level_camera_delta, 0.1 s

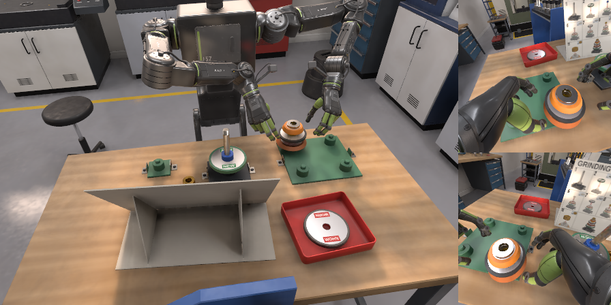R 130 625 833, 47 88 2, 1 2 -100, 63, tips 15 8 124, 24 86 125, 6 86 125, -10 40 66, -21 39 60. L 273 626 852, -46 88 -10, -21 0 98, 62, tips 15 -8 124, 23 -86 125, 6 -86 125, -10 -40 66, -21 -39 59. Base. Camera 723, -3 66 75, 100 4 0

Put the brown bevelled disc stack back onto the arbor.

R502533500500500500500t499500500i500501500m500501500r500500500l500500500 L497533499500500500499t500500500i500500500m500500500r500500500l500500500 B500500500
